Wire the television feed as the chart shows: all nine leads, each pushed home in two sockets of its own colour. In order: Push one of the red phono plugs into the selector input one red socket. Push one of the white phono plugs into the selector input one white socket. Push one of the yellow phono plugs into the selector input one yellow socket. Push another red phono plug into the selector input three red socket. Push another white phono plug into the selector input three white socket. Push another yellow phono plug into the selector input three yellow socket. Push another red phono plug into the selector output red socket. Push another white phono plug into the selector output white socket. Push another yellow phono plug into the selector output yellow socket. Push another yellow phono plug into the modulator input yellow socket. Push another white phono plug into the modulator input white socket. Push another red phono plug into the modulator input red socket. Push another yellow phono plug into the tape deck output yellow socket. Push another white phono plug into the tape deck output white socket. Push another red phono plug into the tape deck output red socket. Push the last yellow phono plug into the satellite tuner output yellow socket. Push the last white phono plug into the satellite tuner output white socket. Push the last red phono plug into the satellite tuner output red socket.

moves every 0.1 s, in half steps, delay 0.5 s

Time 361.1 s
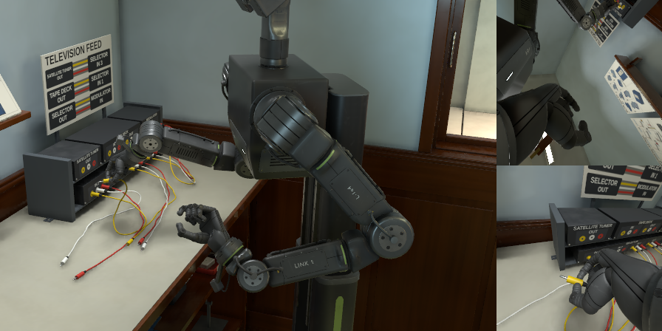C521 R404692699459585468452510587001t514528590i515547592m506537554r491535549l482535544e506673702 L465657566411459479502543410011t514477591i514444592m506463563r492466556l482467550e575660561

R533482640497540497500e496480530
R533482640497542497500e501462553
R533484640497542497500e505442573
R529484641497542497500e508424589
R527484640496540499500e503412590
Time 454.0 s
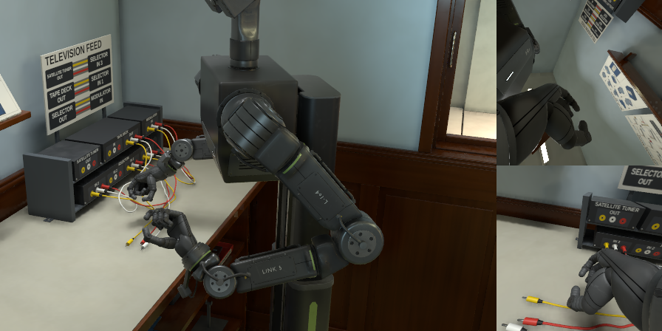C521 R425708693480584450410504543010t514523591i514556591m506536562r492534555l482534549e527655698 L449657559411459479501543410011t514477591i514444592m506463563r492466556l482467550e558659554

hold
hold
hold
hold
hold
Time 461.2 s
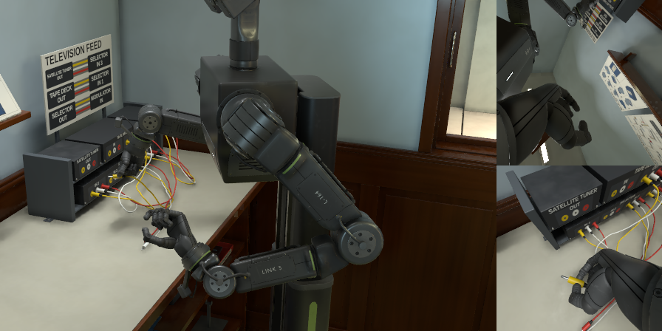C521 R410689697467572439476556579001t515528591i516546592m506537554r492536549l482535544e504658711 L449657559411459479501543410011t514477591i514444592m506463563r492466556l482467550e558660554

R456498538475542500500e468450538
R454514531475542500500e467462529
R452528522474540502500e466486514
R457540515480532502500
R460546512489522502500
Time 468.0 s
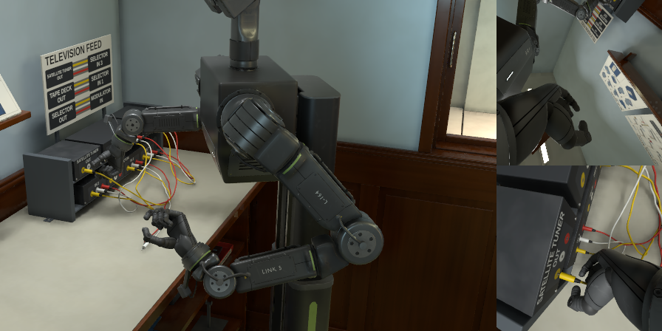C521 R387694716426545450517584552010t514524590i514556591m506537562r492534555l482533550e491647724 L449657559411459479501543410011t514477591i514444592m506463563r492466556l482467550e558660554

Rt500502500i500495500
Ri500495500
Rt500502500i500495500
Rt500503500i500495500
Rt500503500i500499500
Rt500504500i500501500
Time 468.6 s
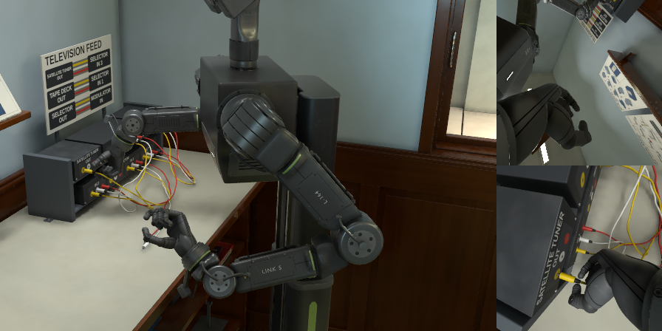C521 R388694716426545450517584552004t514527590i515551591m506537562r492534555l482533550e491647724 L449657559411459479501543410011t514477591i514444592m506463563r492466556l482467550e558660554

Rt501504498i501495497
Rt502511493i503487492m500500498r500500498l501501498
Rt503517488i505480486m500500497
Rt503519486i505480484r500500497
Rt503520486i505480484m500500497l501500498
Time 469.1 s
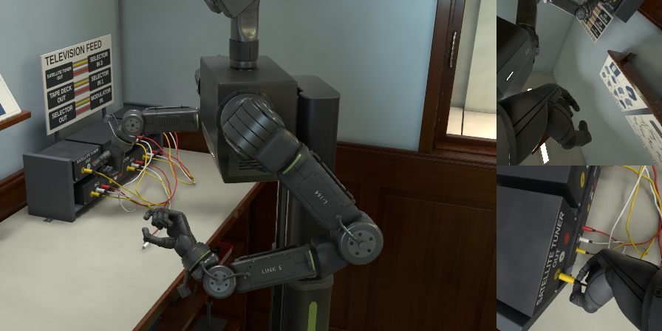C521 R388694716426545450517584552000t514530591i515546592m506537562r492534555l482533550e491647724 L449657559411459479501543410011t514477591i514444592m506463563r492466556l482467550e558660554

R494498500t502517489i504483487r500500498
R489498502t502512493i503486491m500500497r500500498l500500498
R486496504t502511494i503487492r500500498l500500498
R484496505t502513492i503485490m500500497r500500498
R482498504t503515491i504484489r500500498l500500498
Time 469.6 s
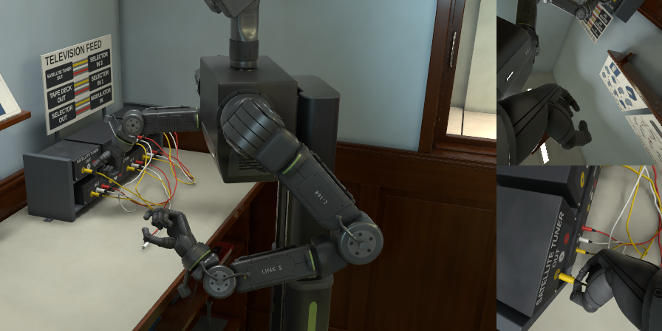C521 R388694716426545450517584551000t515531590i516545592m506537559r492534553l482533548e491647724 L449657560411459479501543410011t514477591i514444592m506463563r492466556l482467550e558660554

R480498504t503517489i504482486m500500498r500500498
R480496504t504519488i505480485m500501498r500501498l500501498
R477496505t504520486i505479483
Rr500501499
R486496504r500501499l500501499
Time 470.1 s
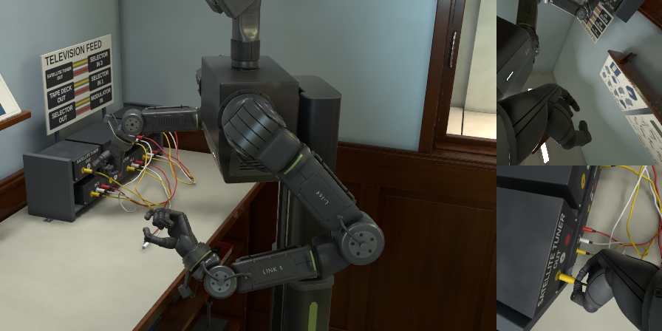C521 R387694717426545450517584551000t514531590i515546592m506537556r492534551l482533545e490647724 L449657559411459479501543410011t514477591i514444592m506463563r492466556l482467550e558660554

R492498499
R497500497
Rt503514491i503485489m500500502r500500501l500500501
R499498497t502502498i501499496m500500505r500499503l501498505
R497498497t501493500i499509499m499499509r500499506l500499505
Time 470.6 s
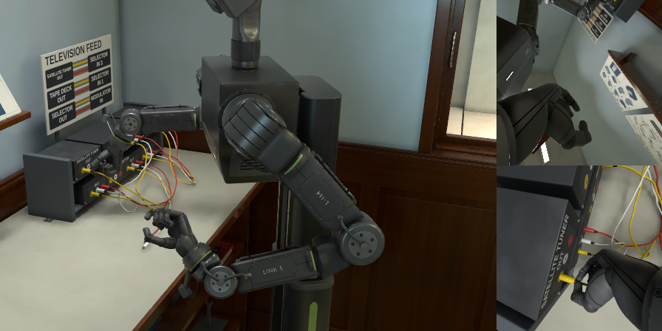C521 R386694717426546450517584551000t513532590i515546592m506538553r492534548l482534543e488647724 L449657559411459479501543410011t514477591i514444592m506463563r492466556l482467550e558660554

Rt501491501i499511499m499499507l501498506
Rt500490502i498511501
Rt500495500i499505500m500500502r500500502
Rt500499499i499500500r500500502l500500501
Rt500501499i500498500
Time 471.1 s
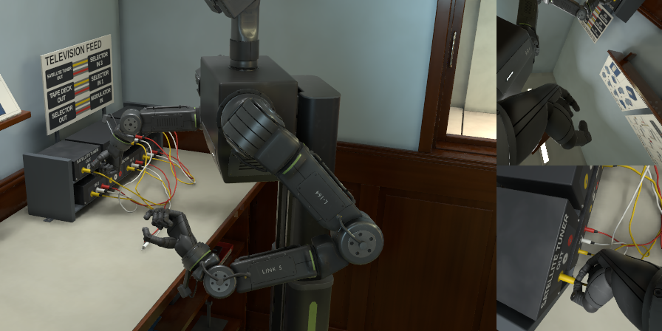C521 R386694717426545450517584551000t514531590i516546592m506538555r492535548l482535544e489647724 L449657559411459479501543410011t514477591i514444592m506463563r492466556l482467550e558660554

hold
hold
hold
R511490506
R522478516
R540460520503494499500
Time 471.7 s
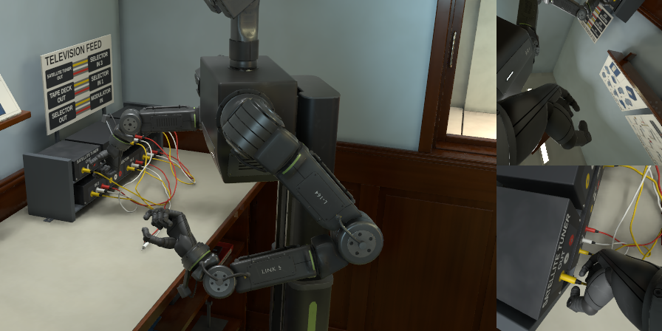C521 R386694717426545450517584552010t515523590i514556591m505536562r492534555l482533550e489647724 L449657559411459479501543410011t514477591i514444592m506463563r492466556l482467550e558660554

R553446518507488498500
R556444508514476496500
R554450497520468496500
R552464484525460496500e537464510
R552480471527458496500e537472504
R549494462526458498500e537496491
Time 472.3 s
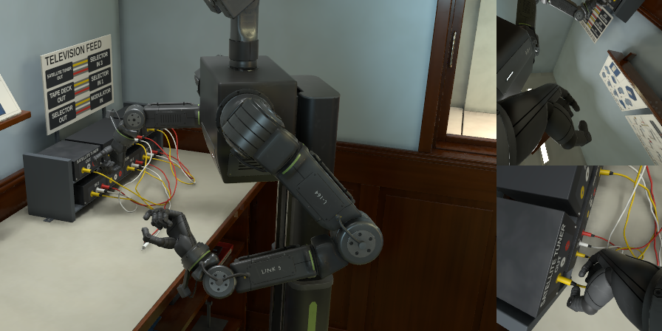C521 R390690719427546449516584552010t514523590i514555592m505536562r492534555l482533550e492646725 L448657559411459479501543410011t514477591i514444592m506463563r492466556l482467550e558660554

R548506457525458500500e537508485
R544512456525458502500e537508485
R544518456525456502500e536512481
R541520453526456505500e536518474
R541524453525458506500e537518472
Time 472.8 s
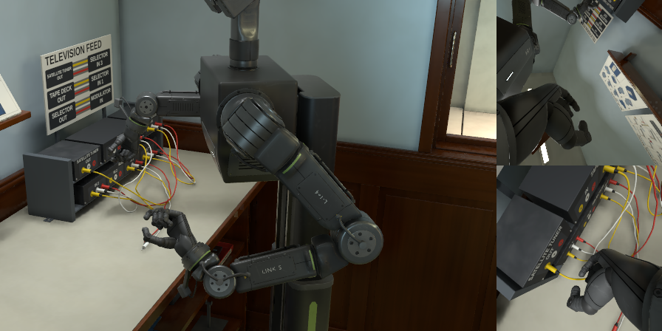C521 R401683717441556441504574567010t514523590i514555592m505536562r492534555l482533550e501639726 L449657559411459479501543410011t514477591i514444592m506463563r492466556l482467550e558660554

R539526452525458508500e539526467
R539526452523458508500e539526465
R538528451522458510500e543532455
R538528451521458511500e543528453
R535530453523458514500e545530448
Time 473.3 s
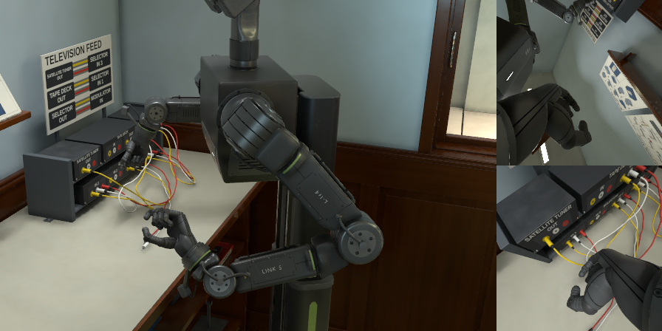C521 R411686708459567438481561577010t514523590i514555592m505536562r492534555l482533550e509641722 L449657559411459479501543410011t514477591i514444592m506463563r492466556l482467550e558660554

R535532453520458515500e546520452
R535534453520458515500
R537534453520458517500
R536536455517458518500
R536538457517458518500
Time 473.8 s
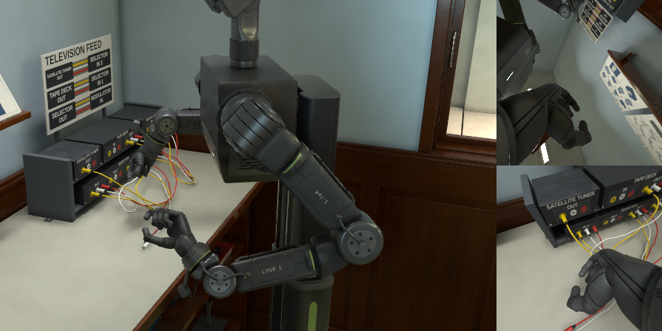C521 R419692699473575439454545576010t514523590i514555592m505536562r492534555l482533550e517647714 L449657559411459479501543410011t514477591i514444592m506463563r492466556l482467550e558660554

R533540458516458520500
R532542460514458522500
R532546462514458522500
R529550463511458523500
R525554468509460522500
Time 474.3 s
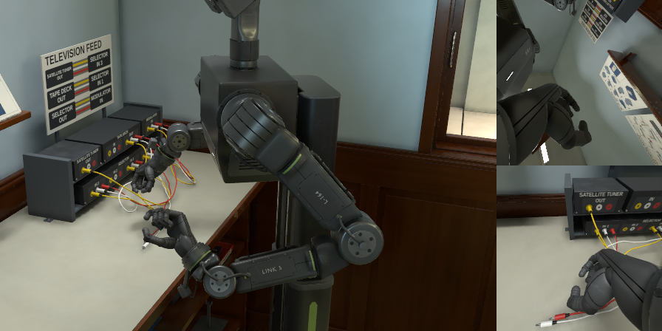C521 R427700690481580444428528564010t514523590i514555592m505536562r492534555l482533550e526648707 L449657559411459479501543410011t514477591i514444592m506463563r492466556l482467550e558660554

R522556474508464522500
R515554482505474516500
R510546489503484509500
R504530493
hold
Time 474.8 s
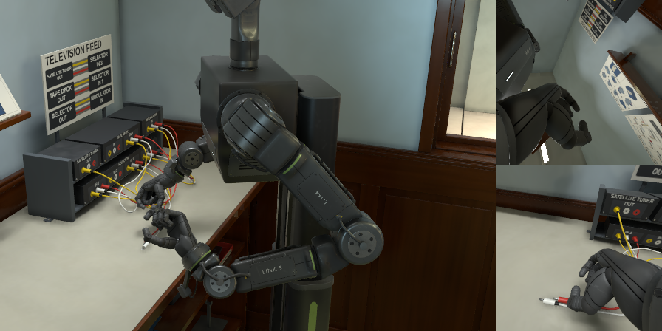C521 R434709682485584447409509541010t514523590i514555592m505536562r492534555l482533550e529643708 L449657559411459479501543410011t514477591i514444592m506463563r492466556l482467550e558660554

hold
hold
hold
hold
hold
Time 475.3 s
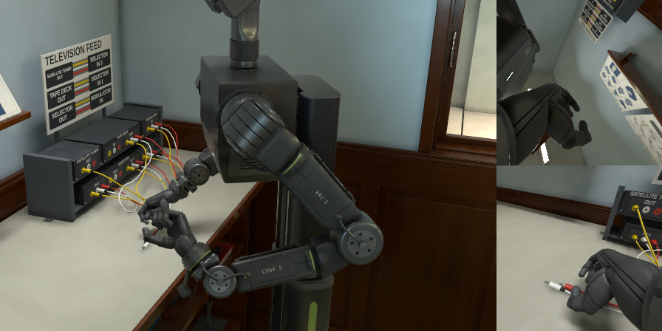C521 R436719679485584448404500527010t514523590i514555592m505536562r492534555l482533550e525642713 L449657559411459479501543410011t514477591i514444592m506463563r492466556l482467550e558660554

R498502499
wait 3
R492508478
R487516458
R480524440
R479530436
R483538446
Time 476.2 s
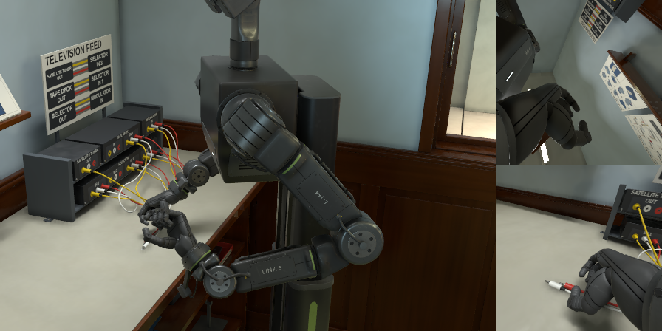C521 R436719679485584448404500527010t514523590i514555592m505536562r492534555l482533550e524642713 L449657559411459479501543410011t514477591i514444592m506463563r492466556l482467550e558660554

R488542460
R492540478
R498534489
R499522497
Rt500502500i500497500
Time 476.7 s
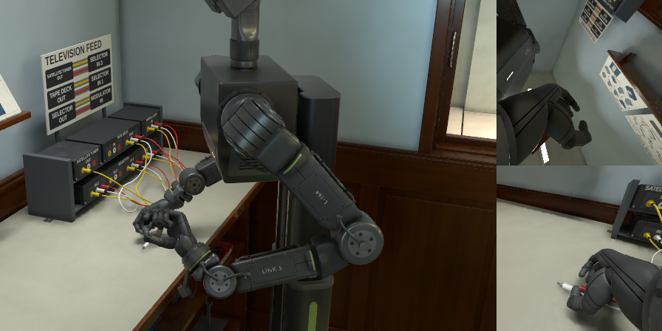C521 R433723670485584448404500527010t514523590i514555592m505536562r492534555l482533550e525650706 L449657559411459479501543410011t514477591i514444592m506463563r492466556l482467550e558660554

Rt500504500i501495500
hold
Rt500503500i501495500
Rt500502500i500495500
Rt500502500i500495500
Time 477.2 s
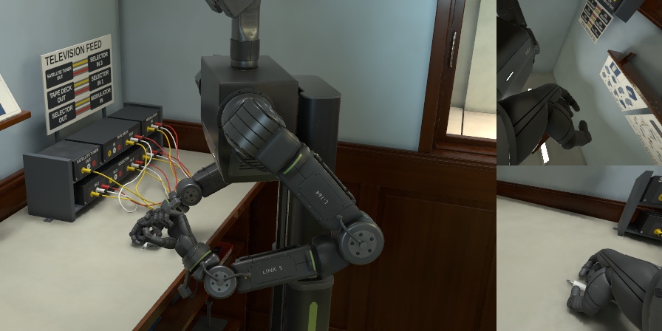C521 R432729666485585449404499527010t514523590i514555592m505536562r492534554l483533549e523656700 L449657559411459479501543410011t514477591i514444592m506463563r492466556l482467550e558659554

Rt500502500i500495500
Rt500501500
Rt500501499i500498498m500500499
Rt500503498i501496497m500500497r500500499l500501498
R503512497r500500498l500500498
